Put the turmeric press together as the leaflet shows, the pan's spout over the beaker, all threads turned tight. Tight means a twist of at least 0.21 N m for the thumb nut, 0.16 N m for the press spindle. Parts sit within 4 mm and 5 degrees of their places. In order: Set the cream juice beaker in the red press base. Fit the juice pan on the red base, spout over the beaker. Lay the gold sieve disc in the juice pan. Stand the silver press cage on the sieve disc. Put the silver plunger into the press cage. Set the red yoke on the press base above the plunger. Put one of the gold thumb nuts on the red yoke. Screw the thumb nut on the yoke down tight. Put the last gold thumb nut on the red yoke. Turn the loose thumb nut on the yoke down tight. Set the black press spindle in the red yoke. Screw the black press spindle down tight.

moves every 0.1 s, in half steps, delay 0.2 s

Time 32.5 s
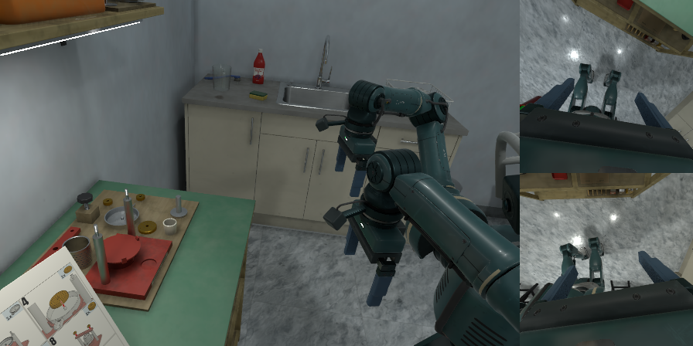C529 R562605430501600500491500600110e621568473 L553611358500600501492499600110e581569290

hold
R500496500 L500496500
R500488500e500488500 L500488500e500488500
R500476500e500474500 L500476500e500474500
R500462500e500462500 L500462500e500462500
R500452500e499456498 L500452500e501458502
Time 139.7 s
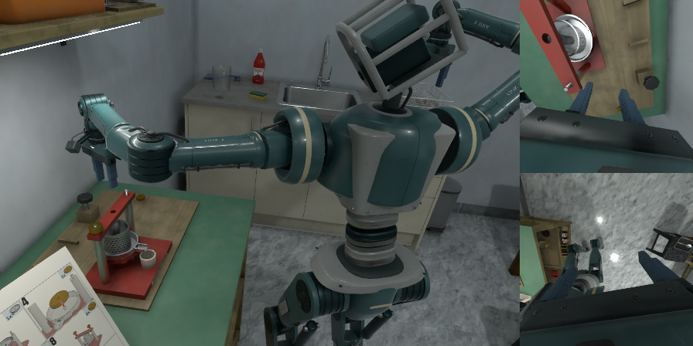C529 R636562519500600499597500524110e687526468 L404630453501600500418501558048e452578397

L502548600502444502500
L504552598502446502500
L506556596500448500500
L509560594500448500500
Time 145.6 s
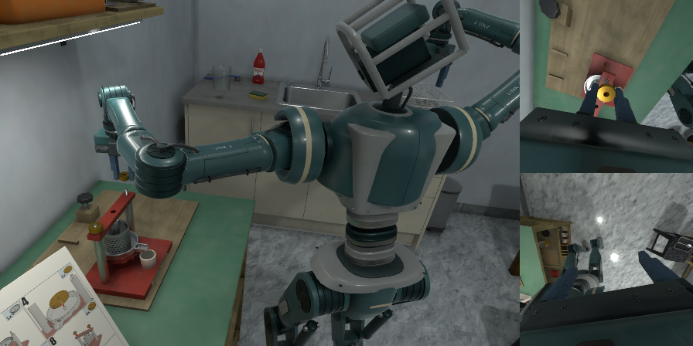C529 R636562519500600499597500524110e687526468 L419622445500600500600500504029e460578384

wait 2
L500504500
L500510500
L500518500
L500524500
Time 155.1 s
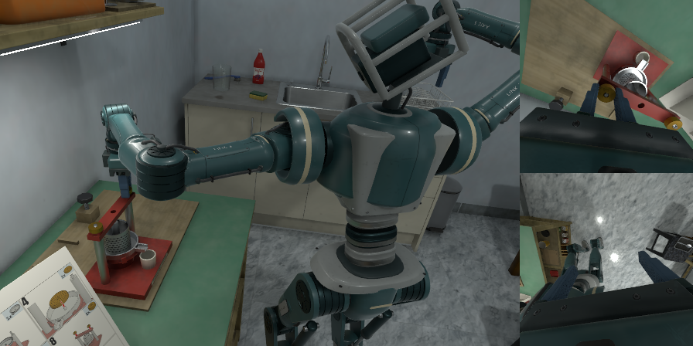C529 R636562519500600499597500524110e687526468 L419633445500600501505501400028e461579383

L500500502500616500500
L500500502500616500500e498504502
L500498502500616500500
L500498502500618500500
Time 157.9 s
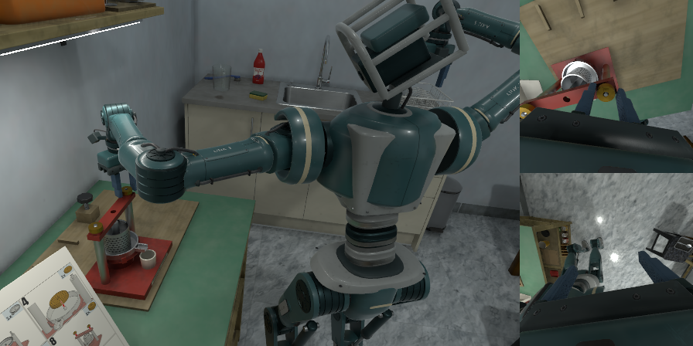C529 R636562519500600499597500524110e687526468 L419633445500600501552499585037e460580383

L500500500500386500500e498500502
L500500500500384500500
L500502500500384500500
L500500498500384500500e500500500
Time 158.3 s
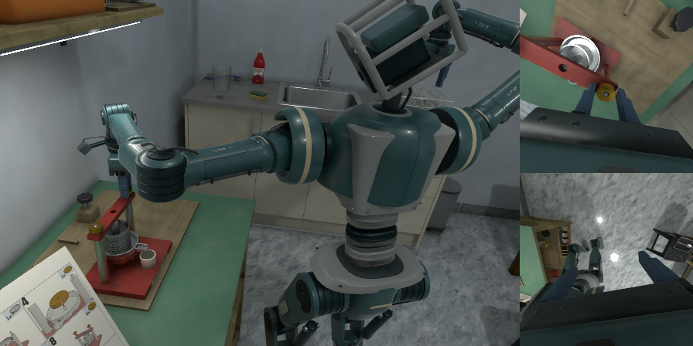C529 R636562519500600499597500524110e687526468 L419633445500600500474500597037e460580383

L500500500500384500500
L500500500500384500500e500500500
L500500500500384500500
L500500500500384500500e500500500
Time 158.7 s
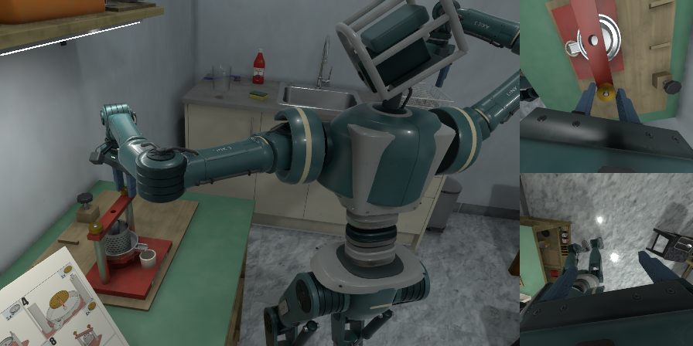C529 R636563519500600499597500524110e687526468 L419633445501600500411500545037e460580383

L500500500500384500500
L500500500500384502500e498502502
L500500500500384502500
L500500500500386500500e500502500
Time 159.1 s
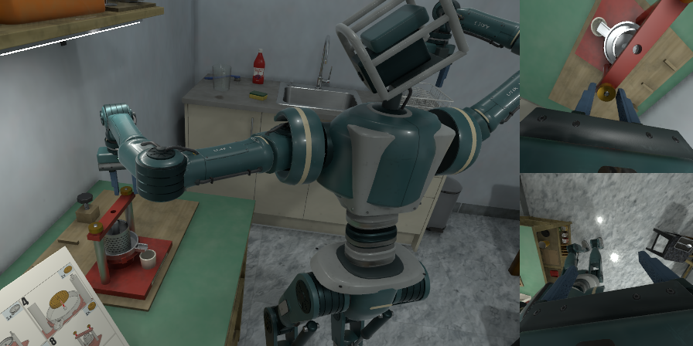C529 R636562519500600499597500524110e687527468 L419633445501600501407501464037e460579383

L500500500500386500500
L500500502500384500500
L500500500500384500500e498500502
L500500500500384500500
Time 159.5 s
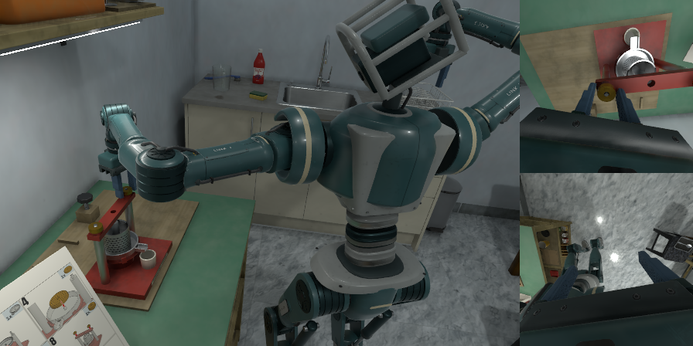C529 R636563519500600499597500524110e687526468 L419633445500600501464501407037e460579383

L500500500500384500500
L502500500500384500500e500500500
L500500500500384500500
L500500500500384500500
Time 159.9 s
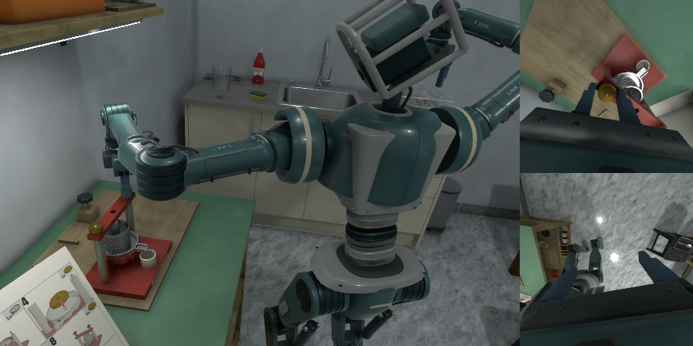C529 R636562519500600499597500524110e687526468 L419633446500600501546500411037e460578383

L500500500500384500500e500500500
L500500500500392500500
L500500500500432500500
L500500500500474500500
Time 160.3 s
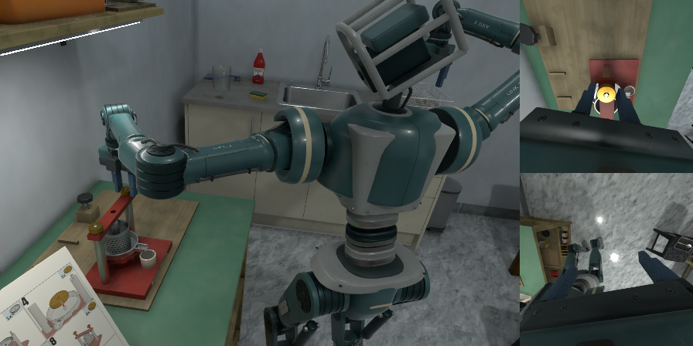C529 R636562519500600499597500524110e687526468 L419633446500600501597500475037e461578383

hold
L500500500500500500481
hold
hold
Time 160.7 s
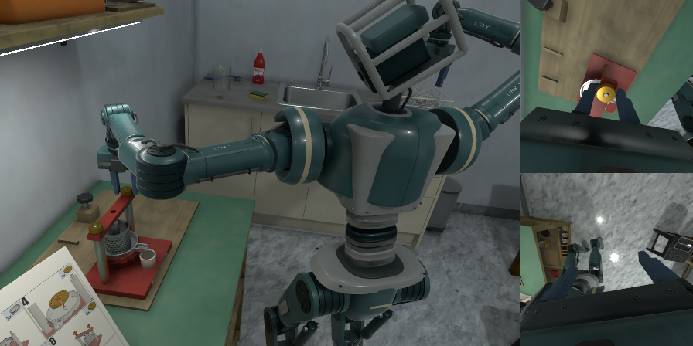C529 R636562519500600499597500524110e687526468 L419633446500600501600500505037e461578383

hold
L500500500500508500500
L500500500500548500500
L500500500500590500500e498506502
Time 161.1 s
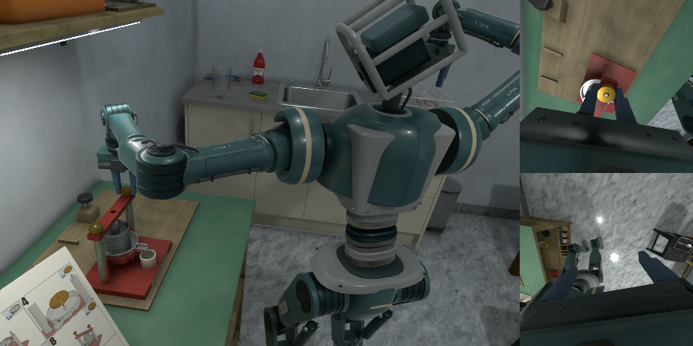C529 R636562519500600499597500524110e687526468 L419633446500600501600500505029e461578383

L500500500500610500500
L500500500500614500500
L500500500500616500500e500500500
L498500500500616500500
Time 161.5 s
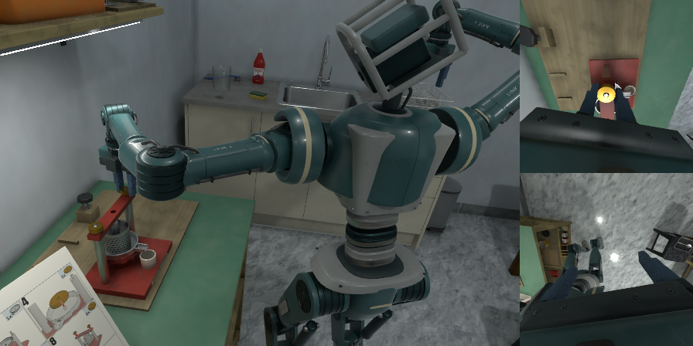C529 R636562519500600499597500524110e687526468 L419633446500600501589500454029e461579383

L498500500500616500500e498506502
L498500500500616500500
L498500500500616500500e498504502
L498500502500616500500
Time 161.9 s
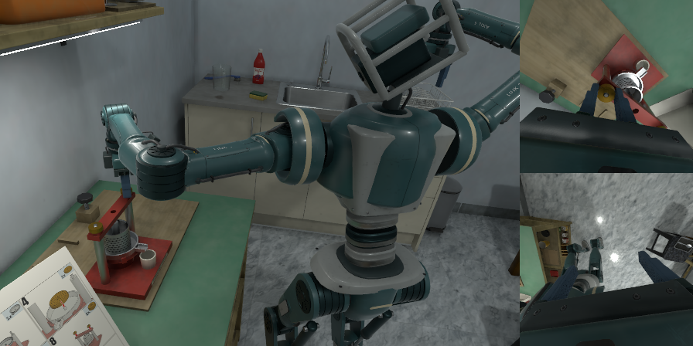C529 R636562519500600499597500524110e687526468 L419633445500600501525501403029e461579383

L498500502500616500500e498504502
L498498502500616500500
L498498502500616500500e498504502
L498498502500616500500
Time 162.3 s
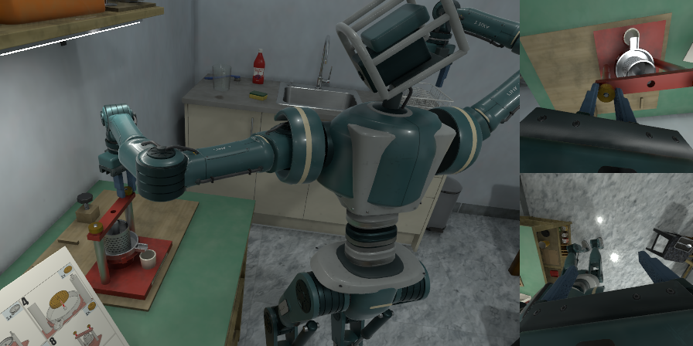C529 R636562519500600499597500524110e687526468 L419633445501600501454501411029e461579383

L498498504500616500500
L500498504500616500500e498504502
L500498504502616500500
L500498504502616500500
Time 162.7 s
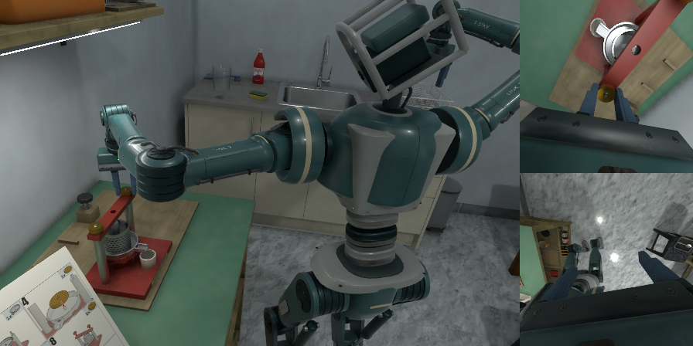C529 R636562519500600499597500524110e687526468 L419633445501600500401501485029e460579383

L500498504502616500500e498502502
L502498504502616500500
L502498504500616500500e498506502
L502498502500616498500
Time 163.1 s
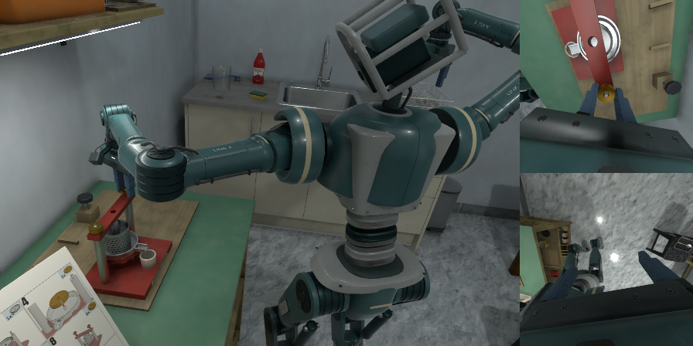C529 R635562519500600499597500524110e687526468 L419633445500600500423500563029e460580383

L502498502500616498500
L502498502500616498500e498502502
L502498502500616498500
L502498502500608498500
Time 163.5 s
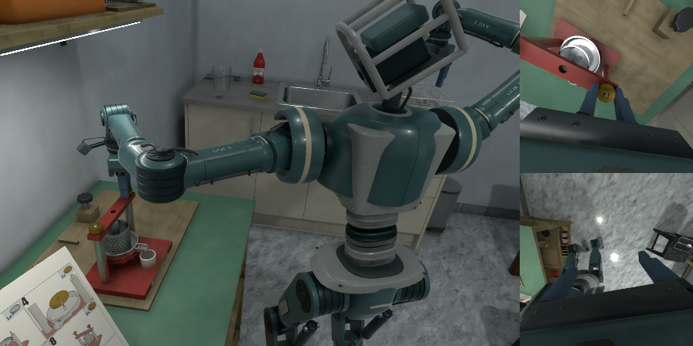C529 R635562519500600499597500524110e687526468 L419633445500600500495500600029e460580383

L502498500500570500500e498504502
L502498500500528500500
hold
hold
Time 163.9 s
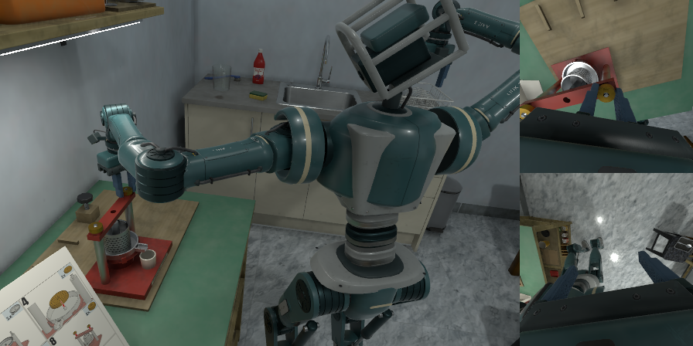C529 R635562519500600499597500524110e687526468 L419633445500600500561500579029e460580383

L502498500500500500510
L502498500500500500508
hold
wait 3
L500498500500490500500
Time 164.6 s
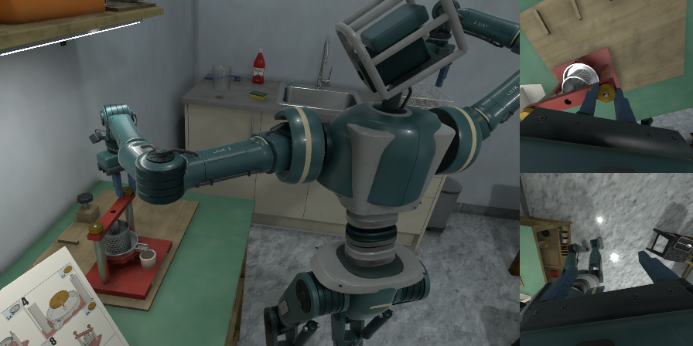C529 R635562519500600499597500524110e687526468 L419633445500600500564500577029e460581383

L500500500500452500500
L500500500500412500500
L500500500500390500500e500498500
L500500500500384500500
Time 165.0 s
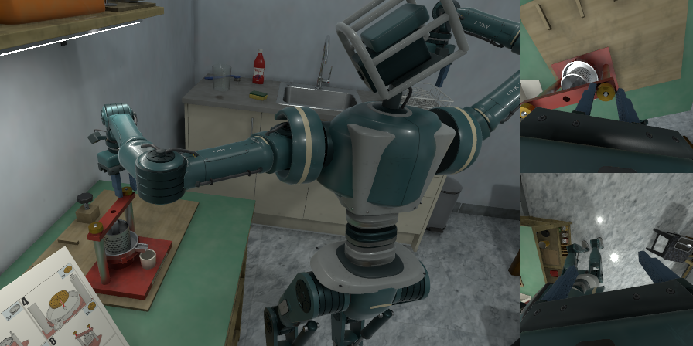C529 R636562519500600499597500524110e687526468 L419633446500600500552500585037e460580383

L500500500500384500500e498504502
L500500500500384500500
L500500500500384500500
L500500498500384500500e500498500
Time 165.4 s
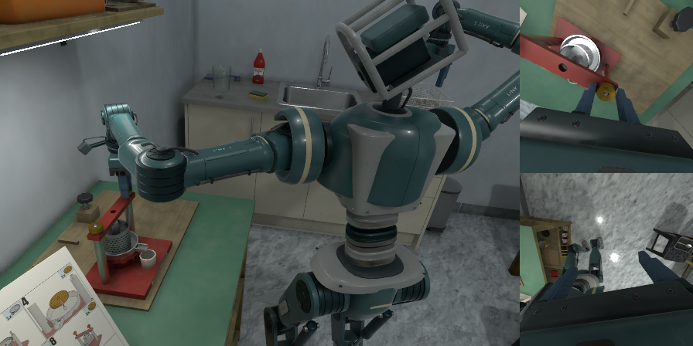C529 R636562519500600499597500524110e687526468 L419633445500600500474500597037e460580383

L500500500500384500500
L500500500500384500500e498504502
L500500500500384500500
L500500500500384502500
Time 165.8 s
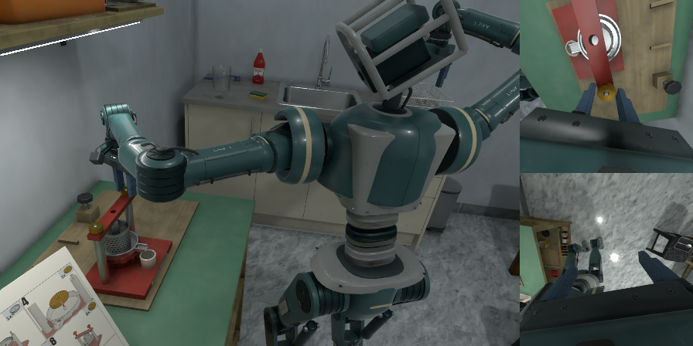C529 R636563519500600499597500524110e687526468 L419633445501600500411500545037e460580383

L500500500500384502500e500500500
L500500500500386500500
L500500500500386500500
L500500500500384500500e500498500
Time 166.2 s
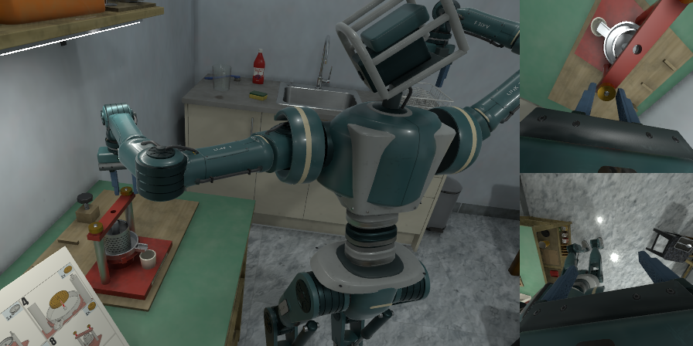C529 R636563519500600499597500524110e687526468 L419633445500600500407500463037e460579383

L500500500500384500500
L500500500500384500500e498504502
L500500500500384500500
L500500500500384500500
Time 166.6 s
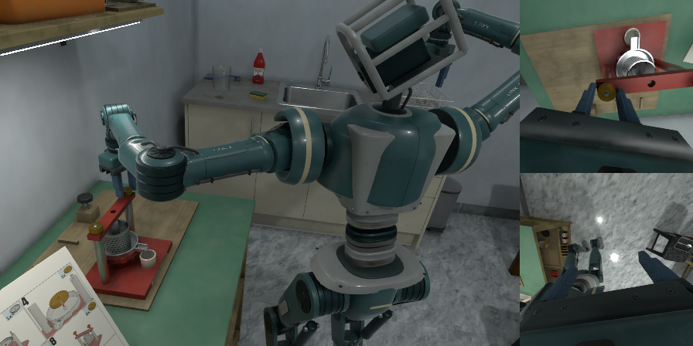C529 R636563519500600499597500524110e687526468 L419633445501600501465501406037e460579383

L500500500500384500500e500500500
L500500500500384500500
L500500500500386500500
L500500500498386500500e498500502
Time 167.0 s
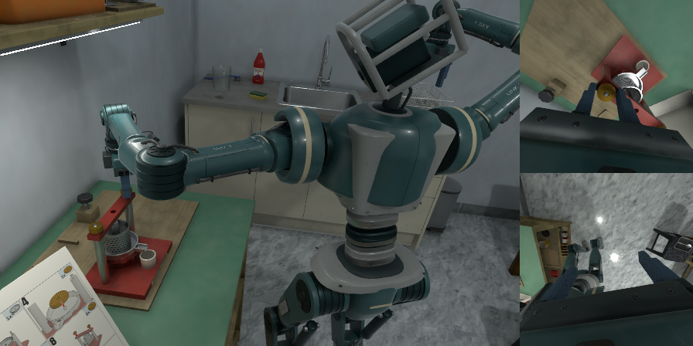C529 R636563519500600499597500524110e687526468 L419633445500600501546500411037e461579383

L500500500498384500500
L500500500500392500500
L500500500500430500500
L500500500
